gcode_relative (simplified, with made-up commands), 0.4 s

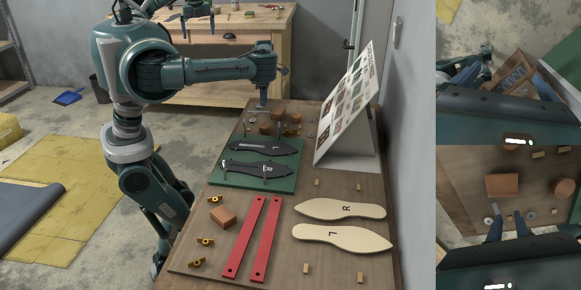R 484 -18 78, -2 0 -100, -55 -84 1, 26. L 347 322 286, 0 1 -100, 99 -12 -1, 110. Base. Camera -94 -1243 730, 25 81 -53, 94 -34 -8

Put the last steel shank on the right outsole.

T1 G91 G1 X17.9 Y21.4 Z-21.1 A0.0 B0.1 C0.7 S25.5
